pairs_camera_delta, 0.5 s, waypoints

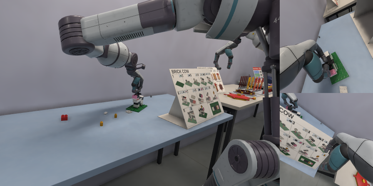R 575 -182 1177, 6 99 8, -65 -2 76, 45, tips 21 26 153, 30 90 155, 5 91 154. L -23 0 1168, -11 98 17, -40 12 -91, 3, tips 25 -40 134, 27 -69 136, 9 -56 78. Base. Camera 394, 9 -97 -24

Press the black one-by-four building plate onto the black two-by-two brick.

R: position x=+0 y=+0 z=+0 rotation rx=-0.1 ry=+0.0 rz=+0.2 grip=-1 thumb thumb_x=+0 thumb_y=+0 thumb_z=+0 index index_x=+0 index_y=+0 index_z=+0 middle middle_x=+0 middle_y=-1 middle_z=+0 | L: position x=-1 y=+8 z=+1 rotation rx=-0.1 ry=+0.1 rz=-0.1 grip=-2 thumb thumb_x=+2 thumb_y=-10 thumb_z=-5 index index_x=+2 index_y=+9 index_z=-5 middle middle_x=+0 middle_y=+0 middle_z=+1 | base forward=+0 left=+0 turn_left=+0.0
